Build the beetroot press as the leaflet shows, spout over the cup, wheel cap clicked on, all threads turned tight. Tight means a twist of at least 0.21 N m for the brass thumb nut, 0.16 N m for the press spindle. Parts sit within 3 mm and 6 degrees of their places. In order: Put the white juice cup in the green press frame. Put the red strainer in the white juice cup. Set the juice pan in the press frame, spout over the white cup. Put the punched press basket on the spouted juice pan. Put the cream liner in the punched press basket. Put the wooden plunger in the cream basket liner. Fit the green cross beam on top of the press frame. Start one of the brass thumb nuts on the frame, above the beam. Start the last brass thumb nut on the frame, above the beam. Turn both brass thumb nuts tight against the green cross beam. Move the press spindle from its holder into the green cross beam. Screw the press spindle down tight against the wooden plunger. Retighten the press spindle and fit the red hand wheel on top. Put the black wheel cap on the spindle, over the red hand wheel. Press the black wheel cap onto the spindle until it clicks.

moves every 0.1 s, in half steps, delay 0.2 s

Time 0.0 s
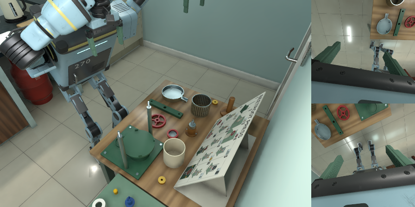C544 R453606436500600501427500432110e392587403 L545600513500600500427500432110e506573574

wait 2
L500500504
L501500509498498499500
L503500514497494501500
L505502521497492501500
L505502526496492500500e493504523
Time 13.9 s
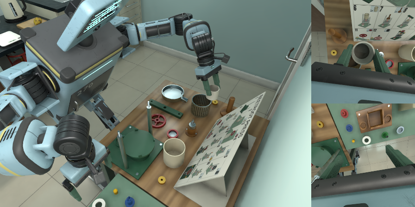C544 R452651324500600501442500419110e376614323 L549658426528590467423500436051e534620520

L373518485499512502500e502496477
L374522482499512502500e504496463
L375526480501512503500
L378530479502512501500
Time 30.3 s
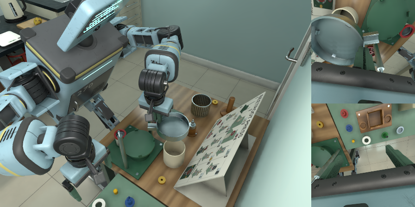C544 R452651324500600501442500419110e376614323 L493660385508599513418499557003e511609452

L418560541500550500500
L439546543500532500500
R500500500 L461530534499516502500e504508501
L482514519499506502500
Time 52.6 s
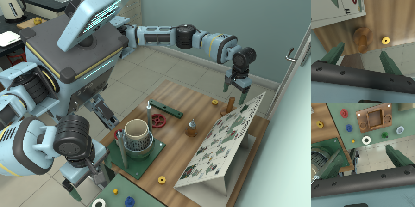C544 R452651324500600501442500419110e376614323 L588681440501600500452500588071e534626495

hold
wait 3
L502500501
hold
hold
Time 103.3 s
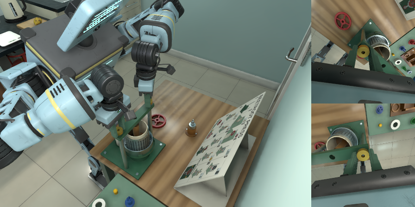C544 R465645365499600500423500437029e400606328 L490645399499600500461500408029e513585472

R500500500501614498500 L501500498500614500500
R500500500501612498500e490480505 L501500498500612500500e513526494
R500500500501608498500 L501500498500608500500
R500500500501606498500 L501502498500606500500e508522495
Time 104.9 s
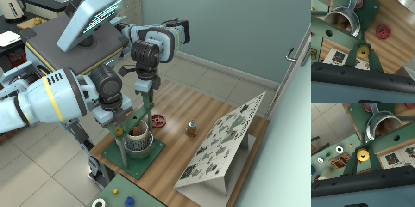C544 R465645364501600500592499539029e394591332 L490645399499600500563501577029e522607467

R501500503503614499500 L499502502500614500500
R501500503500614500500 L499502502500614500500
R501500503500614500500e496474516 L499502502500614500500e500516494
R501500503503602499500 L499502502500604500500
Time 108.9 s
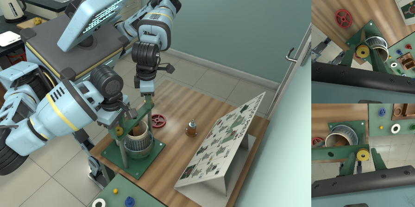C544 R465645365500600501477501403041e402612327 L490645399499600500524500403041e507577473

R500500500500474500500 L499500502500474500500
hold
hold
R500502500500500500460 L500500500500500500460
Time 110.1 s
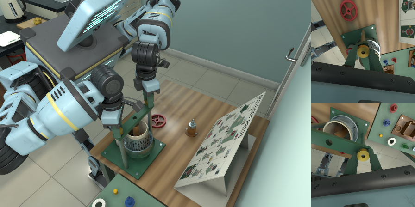C544 R465645365500600500476500403028e401609327 L490645399499600500524500403029e512582473

R500500500501608498500e491486501 L501500498500610500500
R500500500501608498500 L501500498500610500500
R498500499503608499500e490484503 L501500498500608500500
R498500499503610499500 L501500498500608500500
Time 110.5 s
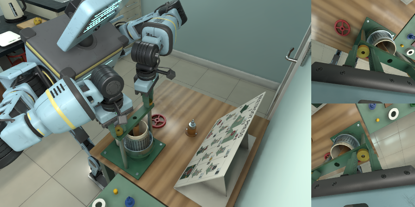C544 R465645365499600500413499451028e399606327 L490645399499600500444500417029e517591471

R498500499502610501500e490482503 L501500498500608500500e508524495
R498500499500608500500 L501500498500608500500e506516496
R498500499500606500500 L501500498500606500500e503510497
R497500501500604500500 L501500498500604500500
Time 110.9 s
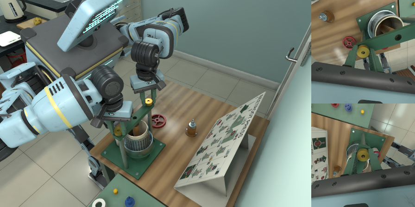C544 R465645364500600501409499541028e397602328 L490645399499600500400499494029e519596470

R497500501500606500500 L501500498500606500500e506518496
R497500501500608500500 L501500498500608500500
R497500501500608500500 L499500497500608500500
R497500501500608500500 L499500497500608500500e504516495
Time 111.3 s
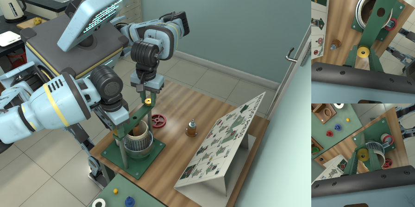C544 R465645364500600501466499594029e396599329 L490645399500600500427499568029e520600469

R499500502503610499500 L498500499500608500500
R501500503503612499500 L498500499500608500500
R501500503502610501500 L498500499500610500500e504520495
R501500503502610501500 L498500499500610500500
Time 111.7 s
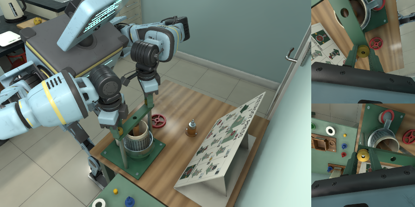C544 R465645365501600500546499589030e395596330 L490646399500600500500500600029e522605468

R501500503503610499500e495478509 L498500499500610500500e501516498
R502500501503610499500 L498500499500610500500
R502500501503612499500 L500500500500610500500
R502500501503612499500e493476512 L500502500500608500500e503516497
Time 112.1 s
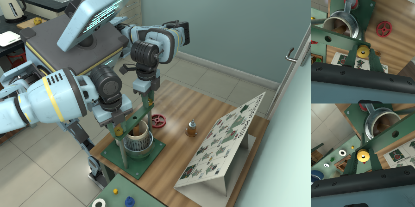C544 R465645365500600500597500526029e394591332 L490645399500600500574501568029e522608467

R500498500501610498500 L500502500500610500500
R501498498501608498500 L500500500500608500500
R501498498501572498500 L500500500500574500500e501508498
R500498500501530498500
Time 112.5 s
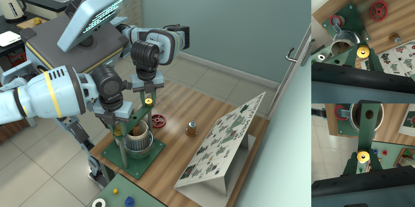C544 R466645365500600500590500456029e394586335 L490646399499600499600501503030e522612466

L500500500500508500500
hold
hold
hold
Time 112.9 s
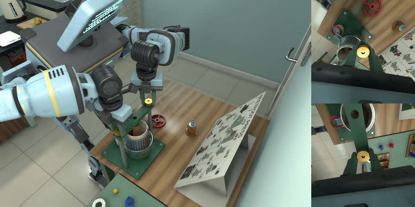C544 R466645365501600500584499445029e393586335 L490646399499600500599501490029e522612466

hold
hold
R499498502
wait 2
R499498502500530500500e502510494 L500500500500528500500e500482506
R500498500500554500500e505522487 L498500499500552500500
R498498499500540500500 L500500500500540500500
R498498499
hold
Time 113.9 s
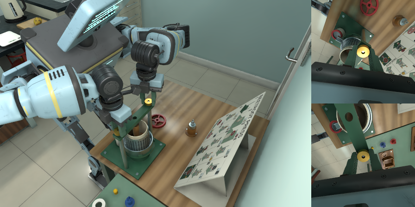C544 R466645365501600500569500427029e394589334 L489646399499600499595501468029e522610466

hold
R498498499500500500513 L500500500500502500519
hold
hold
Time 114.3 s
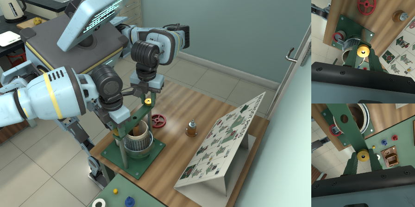C544 R466645365501600500567499425030e394589334 L490646399499600499594501465036e522610466

hold
R500488500e503508497 L500490500
R500468500e504510495 L500470500
R496460483e493506495 L514458503500492500500
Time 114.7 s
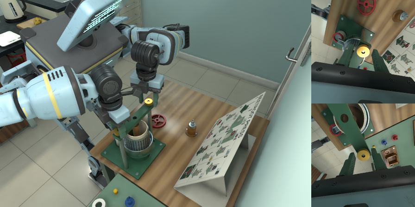C544 R465645365501600500567499425041e394589333 L489645399499600500594501465047e522610466

R487466456e478508491 L538462508500476500500
R476476424e461516485 L563478514500454500500e511468538
R467486395e445522481 L585494520500434500500e516466553
R460496382 L591512524500424500500e520488553
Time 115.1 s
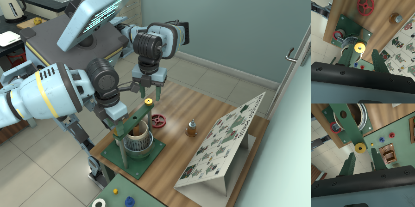C544 R463636355501600500567500425041e389592331 L497637401499600499599501483047e523604470

R457508378 L582528525500420500500e521508545
R462516393 L571540523500420500500e520516538
R473518421497500501500 L560550521500420500500e519520535
R486514454 L553556523500420500500e518524532
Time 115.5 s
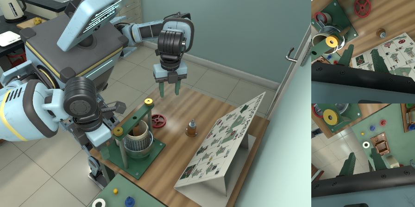C544 R454637330501600500567500425041e377598327 L515643406499600499591501542047e527604481

R496506481 L550562521500420500500e516526530
L547566518500418500500e514528525
L544572515500418500500e512526520
L541580511500420500500e511536515
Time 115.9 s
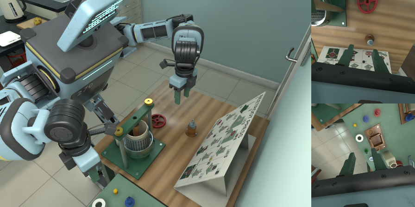C544 R452639324501600499567499426041e375600327 L527656410499600499549501587047e531610487

L539588509501422498500e512548509
L535584503500434500500
R500500500 L527564496500454500500
L516540493500474500500
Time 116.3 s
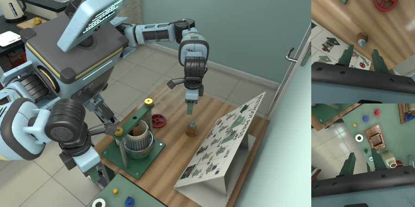C544 R452639324500600499567499425041e376601327 L534673412500600500500500600047e533620490

hold
L501502498
hold
hold
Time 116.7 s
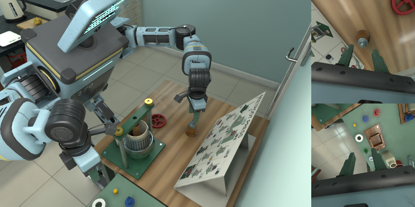C544 R452639324500600499567499425041e376601327 L537680411500600500483500599047e533622488

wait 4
L500504500500514500500
L500510500500528500500
L501526498500532500500
L501540498500530500500
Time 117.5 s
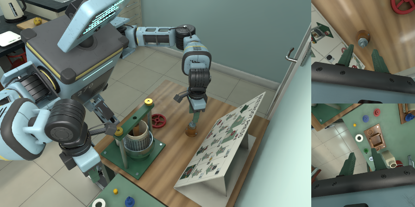C544 R452639324500600499567499425041e376601327 L537681411500600500490500600047e533623488

R501502498 L500552500500518500500
L500556500e500522496
R500500500 L500544500
L500528500
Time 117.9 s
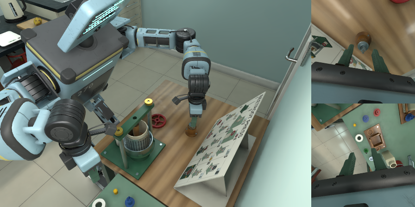C544 R452640324500600499567499425041e376600327 L537692411499600500508500600047e533628488

L499516502
hold
hold
L500500500500502500460
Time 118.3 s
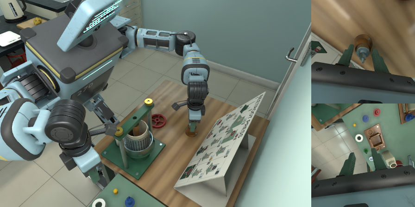C544 R452640324500600499567499425041e376600327 L537696411499600500508500600047e533630488

L500500500500502500460
L500500500500500500460
L500500500500498500469
L500496500
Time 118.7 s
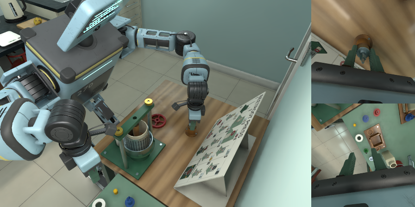C544 R452639324500600499567499425041e375600327 L537696411499600500508500600031e533630488

L500474500
L499444497
L493416495500490500500
L484396492500476500500e495444496
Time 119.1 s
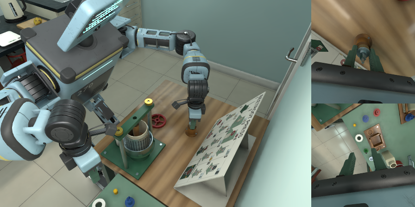C544 R452639324500600499567499425041e376600327 L537690411499600499508501600031e533628488

L470388484500460500500e491434484
L457388479500444500500
L446394473502432501500
L439398468500426500500
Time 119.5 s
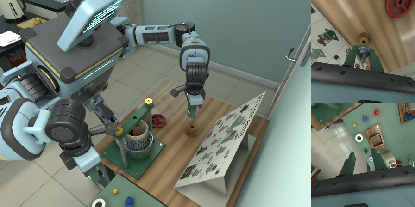C544 R452640324500600499567499425041e376600327 L531666408500600499478501598031e531615485

L432408465500422500500e470442456
L424416462500420500500e462438453
L418426458500418500500e457442451
L413436454500418500500e451448449
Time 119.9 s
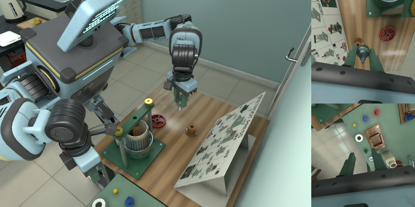C544 R452639324500600499567499425041e376600327 L514644399500600500423500563031e524602476

L407446451499422502500e445452442
L401458451499424502500
L397474450500432500500
L399490450500442500500
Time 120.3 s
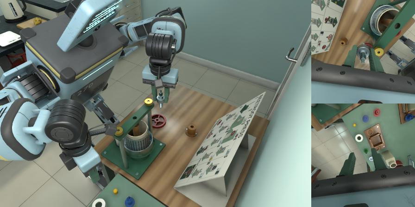C544 R452639324500600499567499425041e376600327 L496633390499600500401499516031e513592464

L421504461500460500500e451488455
L449514476499476502500e471496474
L476510489e489500489
hold
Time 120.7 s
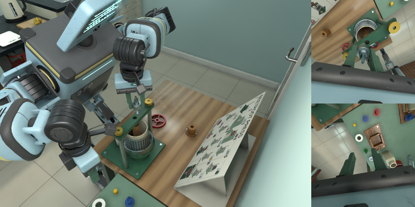C544 R452639324501600499567499425041e376600327 L478633381500600501401500484031e502589454

L500500500500500500500
hold
hold
L499508502
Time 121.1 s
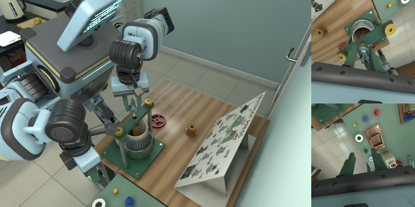C544 R452639324500600499567499425041e375600327 L477634381499600500401499483031e502589453

L499518504
L501520503
L502516501
hold
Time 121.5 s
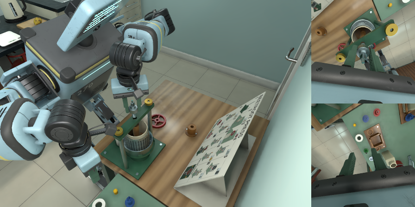C544 R452639324500600499567499425041e375600327 L477638381499600500401499483031e503590453

hold
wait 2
L500500500500544500500
L498500499500588500500e506516496
L498500499500604500500
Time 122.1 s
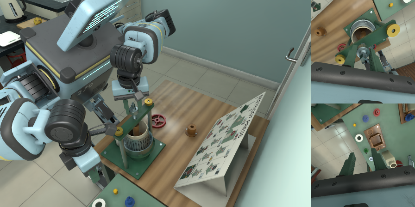C544 R452639324501600499567499425041e375600327 L477638381499600500400499496031e504592453

L498500499500606500500e506516496
L497500501500606500500
L499500502500604500500
L499500502500604500500e505514498
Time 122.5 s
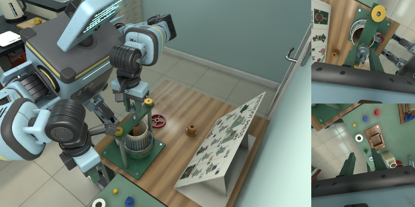C544 R452639324501600499567499425041e375600327 L477638381500600500428500569031e505596452

L499500502500606500500
L499500502500606500500
L499500502500604500500e505514498
L499500502500604500500
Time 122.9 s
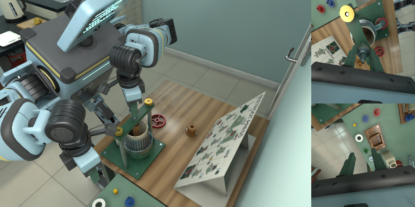C544 R452639324500600499567499425041e375600327 L477639381500600500489500599031e506600451

L499500502500606500500
L499500502500606500500e503502503
L499500502500606500500e500488506
L501500503500604500500
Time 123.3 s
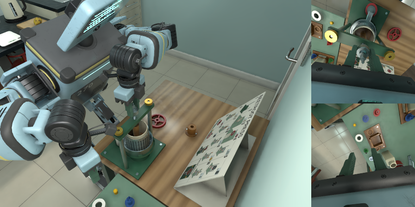C544 R452640324500600499567499425041e376600327 L477639382499600499571501570031e507602451

L501500503500604500500e504510500
L501500503500606500500
L501500503500598500500
L501500503500560500500e501504498
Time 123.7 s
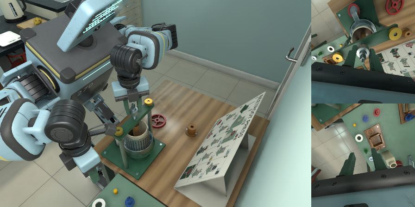C544 R452639324501600499567499425041e375600327 L477639382499600499600501498031e507603450

L499500502500522500500
hold
hold
L499500502500498500512
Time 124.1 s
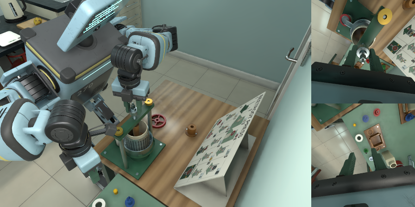C544 R452640324500600499567499425041e376600327 L477639382499600499596501471031e508604450

hold
hold
hold
L503502499500492500500
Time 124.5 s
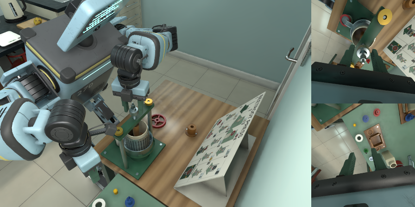C544 R452639324501600499567499425041e376600327 L477639382499600499596501471043e508604450

L500500500500454500500
L500500500500412500500
L500500500500392500500e498484506
L500500500500390500500
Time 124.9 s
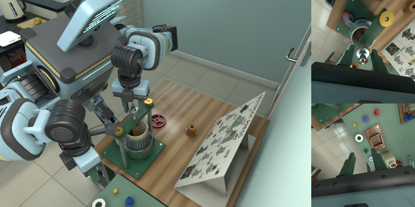C544 R452639324500600499567499425041e376600327 L477639382499600499600501495043e508604450

L500498500500390500500e496482505
L498500499500390500500
L500500500500390500500e494480504
L500500500499390502500
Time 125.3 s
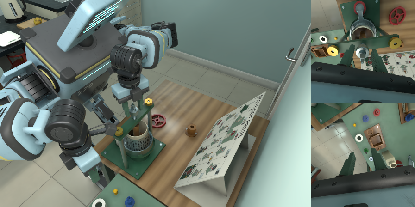C544 R452639324501600499567499425041e375600327 L477639382500600499562501578043e507600452

L500500500500388500500e493480506
L498500499500388500500
L499500497500390500500e492482503
L501500498500390500500
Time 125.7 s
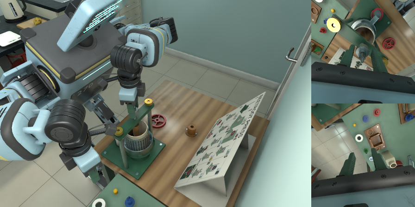C544 R452640324500600499567499425041e376600327 L477639382500600500493500600043e505596453

L502500501500390500500e492478505
L500500500500390500500
L500498500500390500500e489478506
L500500500499390502500
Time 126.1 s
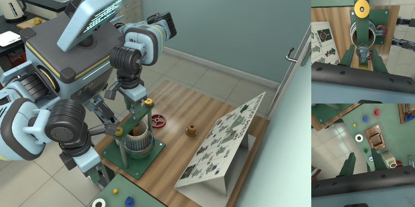C544 R452639324500600499567499425041e375600327 L477639382500600500421500562043e504591454

L500500500499388502500e486474508
L500500500500388500500
L500498500500390500500
L500500500500390500500e484474507
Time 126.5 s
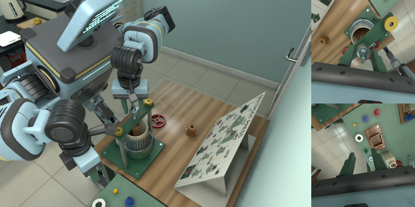C544 R452640324500600499567499425041e376600327 L477639382499600500402499482043e501586455

L502500501500390500500
L500500500500390500500e479474505
L500500500500390500500
L500500500500390500500e474474505
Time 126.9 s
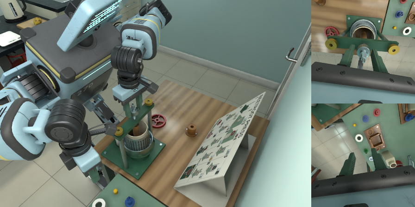C544 R452639324500600499567499425041e376600327 L478639382499600500448500415043e497581456

L500500500500390500500
L500498500500390500500e473474504
L500498500500396500500e486484503
L500500500500404500500
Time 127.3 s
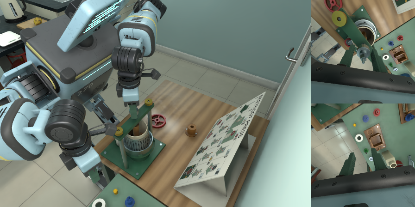C544 R452639324501600499567499425041e376600327 L477639382499600500539500408043e491575457

L500502500500432500500e499500502
L500500500500472500500
hold
hold
